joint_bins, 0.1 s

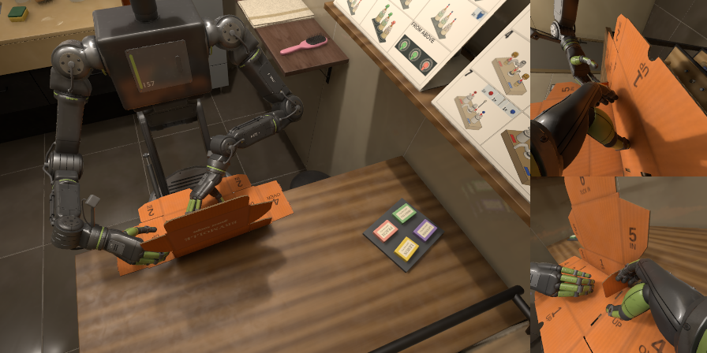R joints 23 26 -9 88 83 -75 -3, 481 -134 880, -30 71 -64, 89 45 9, 54, tips 15 13 125, 20 80 125, 4 84 125, -13 88 122, -28 84 110. L joints 29 33 -63 119 12 -50 -18, 438 16 831, 68 5 -73, -15 99 -8, 85, tips 6 3 123, 16 -96 125, 3 -96 125, -12 -98 122, -28 -98 106. Torso joints 418. Base. Camera 963 -26 1734, -55 23 -81, 35 93 3

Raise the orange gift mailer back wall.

124 134 134 130 134 125 124 162 128 128 128 128 129 128 128 128 128 128 128 128 128 128 128 128 128 128 128 128 128 128 223 128 128 128 128 128 128 128 128 128 128 128 128 128 128 128 128 128 128 128
